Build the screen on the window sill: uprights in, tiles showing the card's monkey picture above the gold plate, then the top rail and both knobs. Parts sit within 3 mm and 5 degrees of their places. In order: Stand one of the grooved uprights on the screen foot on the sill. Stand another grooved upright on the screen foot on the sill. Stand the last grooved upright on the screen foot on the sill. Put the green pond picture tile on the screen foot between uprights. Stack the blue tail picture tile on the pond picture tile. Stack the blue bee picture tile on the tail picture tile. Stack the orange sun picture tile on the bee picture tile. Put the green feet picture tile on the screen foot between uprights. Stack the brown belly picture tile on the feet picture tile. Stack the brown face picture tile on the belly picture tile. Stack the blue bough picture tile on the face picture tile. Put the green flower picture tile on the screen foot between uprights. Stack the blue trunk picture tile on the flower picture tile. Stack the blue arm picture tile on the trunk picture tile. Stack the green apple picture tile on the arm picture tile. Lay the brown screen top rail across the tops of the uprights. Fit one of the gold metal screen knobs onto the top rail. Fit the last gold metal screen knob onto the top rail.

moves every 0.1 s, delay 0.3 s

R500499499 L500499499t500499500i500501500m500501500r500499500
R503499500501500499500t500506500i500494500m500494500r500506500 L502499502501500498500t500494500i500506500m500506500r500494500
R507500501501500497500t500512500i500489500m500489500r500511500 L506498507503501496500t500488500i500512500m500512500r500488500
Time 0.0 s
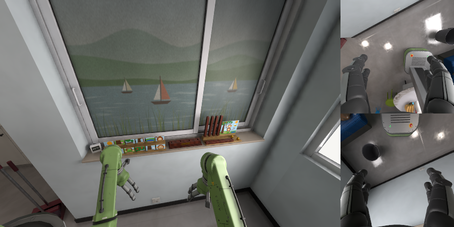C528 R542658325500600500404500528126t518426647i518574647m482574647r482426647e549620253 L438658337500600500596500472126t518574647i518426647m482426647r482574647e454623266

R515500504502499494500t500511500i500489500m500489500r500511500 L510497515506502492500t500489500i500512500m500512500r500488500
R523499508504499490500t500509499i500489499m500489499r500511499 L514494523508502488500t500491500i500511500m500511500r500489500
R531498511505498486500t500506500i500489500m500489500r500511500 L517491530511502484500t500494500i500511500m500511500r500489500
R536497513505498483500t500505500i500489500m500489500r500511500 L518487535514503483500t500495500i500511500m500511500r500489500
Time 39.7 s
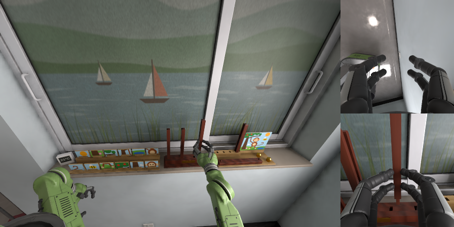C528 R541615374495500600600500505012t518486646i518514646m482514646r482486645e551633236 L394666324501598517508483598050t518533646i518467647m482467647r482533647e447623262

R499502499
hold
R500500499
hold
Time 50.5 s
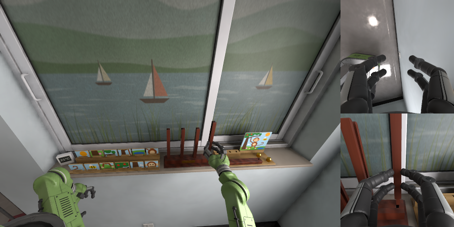C528 R558618375495500600600500505012t519487646i518514646m482514646r482486646e553638238 L394666324501598517508483598050t518533646i518467647m482467647r482533647e447623261

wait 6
R500501499
R500503499
R500504499
R500504498
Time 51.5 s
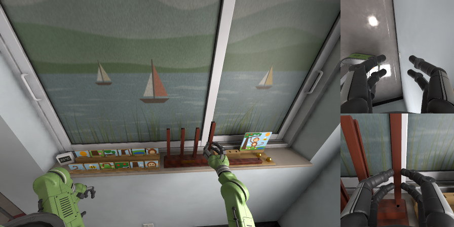C528 R558618375494500600600500506012t519487646i518514646m482514646r482486646e553638238 L394666324501598517508483598050t518533646i518467647m482467647r482533647e447623261

R501504498
R501504499
R501504499
R500505499
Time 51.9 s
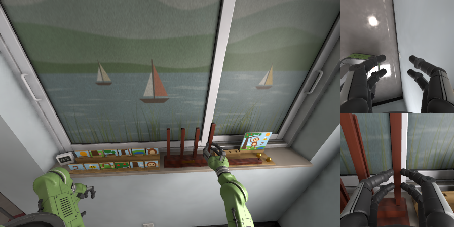C528 R558621375494500600600500506012t519487646i518514646m482514646r482486646e553639237 L394666324501598517508483598050t518533646i518467647m482467647r482533647e447623261

R500505499
R500505499
R501504498
R501504498
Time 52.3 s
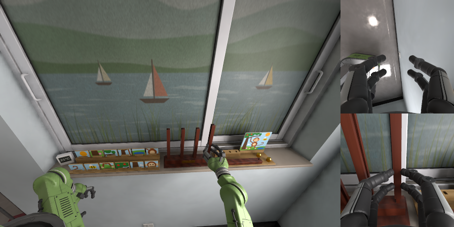C528 R557623375494500600600500506012t519487646i518514646m482514646r482486646e553639237 L394666324501598517508483598050t518533646i518467647m482467647r482533647e447623261

R500505499
R500505499
R500505499
R501504499
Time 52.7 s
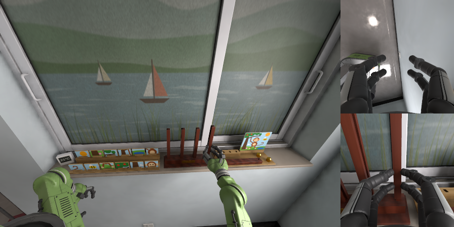C528 R557625375494501600600500506012t519487646i518514646m482514646r482486646e553640237 L394666324501598517508483598050t518533646i518467647m482467647r482533647e447623261

R501503499
R501502499
hold
Rt500521489
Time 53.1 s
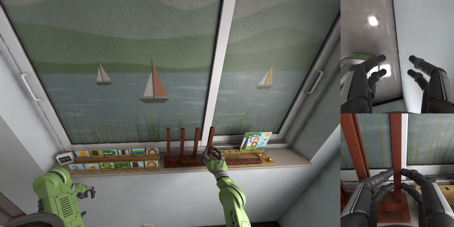C528 R558627375494500600600500506012t519487646i518514646m482514646r482486646e553641237 L394666324501598517508483598050t518533646i518467647m482467647r482533647e447623261

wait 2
R500500498t500511495i500484493m500484493r500516493
R500500497t500499500i500499500m500499500r500501500
R500500495i500501500m500501500r500499500
R501500492t500499500i500501500m500501500r500499500
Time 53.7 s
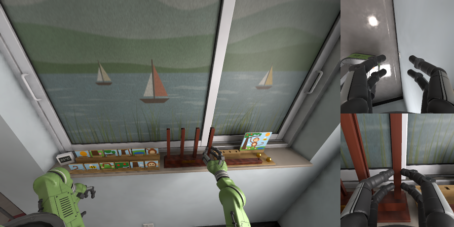C528 R558627375494500600600500506012t519486646i518515646m482515646r482486646e553641237 L394666324501598517508483598050t518533646i518467647m482467647r482533647e447623262

R503499487t500499500i500502500m500501500r500499500
R505496483t500497500i500502500m500502500r500498500
R512493485t500496500i500503500m500504500r500495500
R520488491i500503500
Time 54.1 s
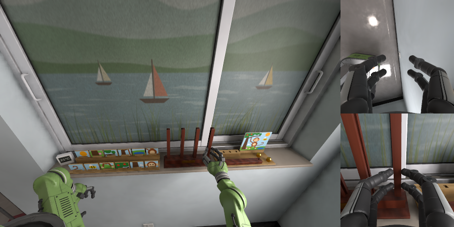C528 R558627371494501600600500506016t519484646i518517646m482516646r482485646e553641234 L394666324501598517508483598050t518533646i518467647m482467647r482533647e447623261

R530483502t500498500
R537479511
R543478514
R546480512
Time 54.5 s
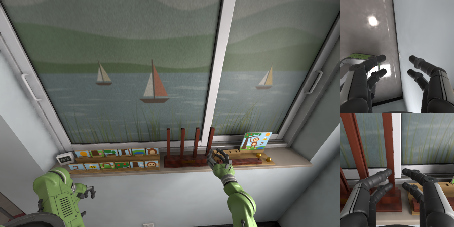C528 R568622370494500600600500506023t519481646i518520646m482520646r482480646e554642233 L394666324502598517508483598050t518533646i518467647m482467647r482533647e447623262

R548485506t500499500
R550491499
R551497492
R551501488
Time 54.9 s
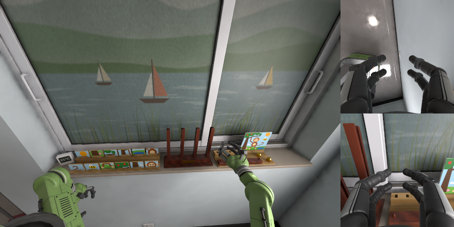C528 R587615374494500600600500506024t519480646i518520646m482520646r482480647e560640244 L394666324501598517508483598050t518533646i518467647m482467647r482533647e447623261

R546503487
R538502489
R526502492
R516501495
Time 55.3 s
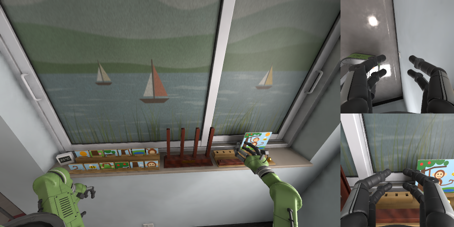C528 R607615370494500600600500506025t519479646i518520646m482520646r482480647e567639247 L394666324501598517508483598050t518533646i518467647m482467647r482533647e447623261

R507500497
R502499498
hold
hold
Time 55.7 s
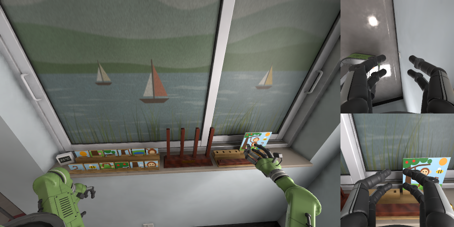C528 R613616368494500600600500506025t519479646i518520646m482520646r482480647e571639248 L394666324501598517508483598050t518533646i518467647m482467647r482533647e447623261

R500500499
hold
hold
R500499499
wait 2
R500498499 L500498499
R500495499e500494500 L500495499e499498501
R500489499e500489500 L500490499e499492501
R500484499e500485500 L500484499e500486501
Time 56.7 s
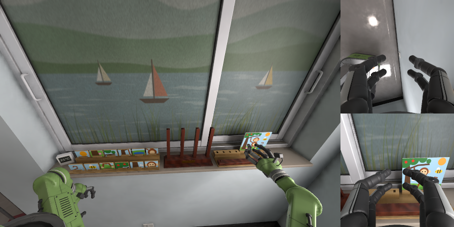C528 R613616368494500600600500506025t519479646i518520646m482520646r482480647e571639248 L394666324501598517508483598050t518533646i518467647m482467647r482533647e447623261

R500480499e500483500 L500480499e500482501
R500476499e500481501 L500477499e499480501
R500478499e500481500 L500478499e499480501
R500480499e500481500 L500480499e500481500
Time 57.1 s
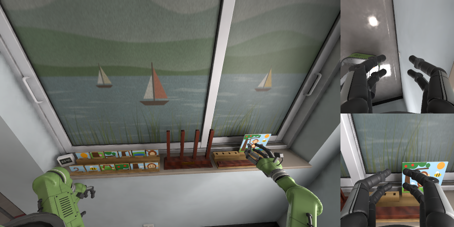C528 R613615368494500600600500506025t519479646i518520646m482520646r482480647e571638248 L394665324501598517508483598050t518533646i518467647m482467647r482533647e447623261

R500481498e500481500 L500480499e500481500
R500480498e500481500 L500481499e500481500
R500481499e500481500 L500481499e500481500
R500480499e500481500 L500480499e500481501
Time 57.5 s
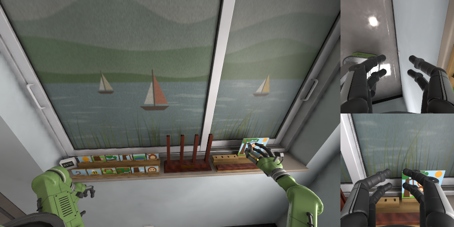C528 R613614368494500600600500506025t519479646i518520646m482520646r482480647e571638248 L394665324501598517508483598050t518533646i518467647m482467647r482533647e447623262

R500481499e500481500 L500481500e500482500
R500481499e500481500 L500482500e500482500
R500482499e500482500 L500482499e500481500
R500480499e500482500 L500481499e500481500
